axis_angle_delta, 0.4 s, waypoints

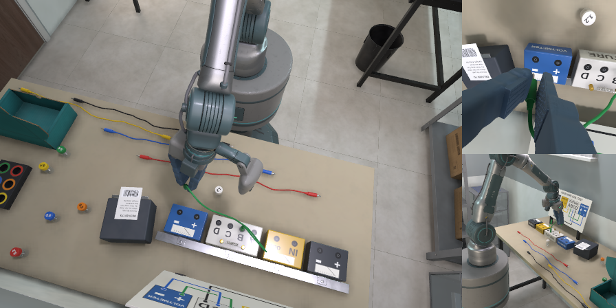R 551 95 187, 28 -10 -96, 1 99 -10, 10. Base. Camera 712 258 830, -39 -16 -91, -45 89 4

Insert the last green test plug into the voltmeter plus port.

position: 2.8 3.5 -6.6; rotation: 0.51 -0.58 -0.63 17.5; gripper: 0.7
base: 0.0 0.0 0.0
